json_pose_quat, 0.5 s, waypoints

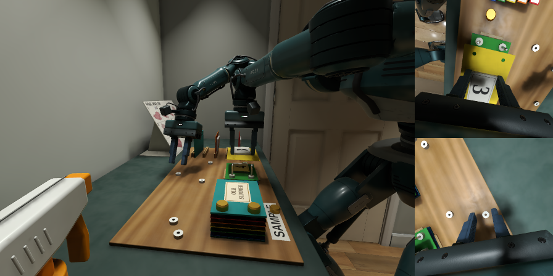R 571 -174 701, 20 32 -93, 84 -54 0, 31. L 375 -147 729, 1 0 -100, 95 -31 1, 50. Base. Camera 578 390 887, -17 -96 -21, -98 17 0
{"right": {"position": [0.571, -0.174, 0.701], "rotation": [0.092, -0.862, -0.470, -0.168], "gripper": 0.031}, "left": {"position": [0.375, -0.147, 0.729], "rotation": [0.002, 0.808, 0.589, 0.003], "gripper": 0.050}, "base": [0.000, 0.000, 0.000]}

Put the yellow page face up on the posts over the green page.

{"right": {"position": [0.571, -0.173, 0.701]}, "left": {"position": [0.384, -0.130, 0.718], "rotation": [0.004, 0.808, 0.589, -0.004], "gripper": 0.045}}
